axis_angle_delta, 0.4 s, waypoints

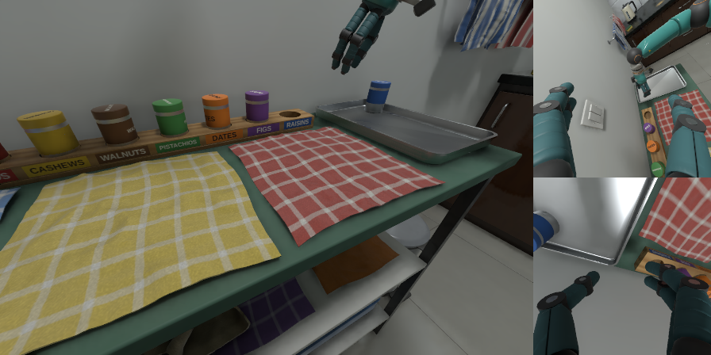R 555 -420 136, 31 14 -94, -41 91 0, 63, tips 0 -41 146, 12 40 146, -12 39 147. L 468 -160 499, 25 -87 -43, -78 8 -62, 126, tips 0 75 145, 12 -74 147, -12 -74 147. Base. Head -26 34. Camera 181 -39 176, 75 -37 -55, -44 -90 0

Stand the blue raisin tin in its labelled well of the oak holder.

right position: 2.5 -14.3 -1.1; rotation: -0.03 -0.05 -1.00 4.1; thumb: 0.0 -0.1 0.0; index: 0.0 0.0 0.0; middle: 0.0 0.0 0.0
left position: 0.0 0.0 0.0
base: 0.0 0.0 0.0
